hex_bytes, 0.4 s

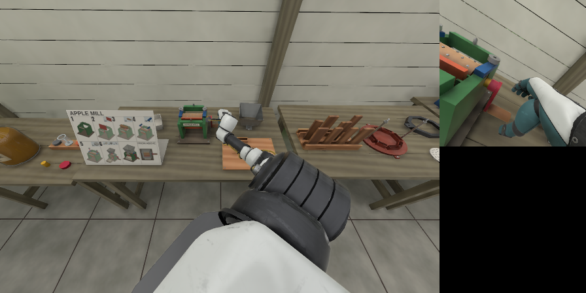R 3 649 712, -17 93 34, 2 -34 94, 82, tips 15 0 124, 21 97 126, 4 97 125, -13 98 122, -28 92 108. Base. Head -50 51. Camera 1495, 1 79 62, 100 -1 0

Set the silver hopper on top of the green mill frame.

6CF83776E7DF7A584485C8018C38027FF74D80280174480080173D7FF8007567FD800800800800800
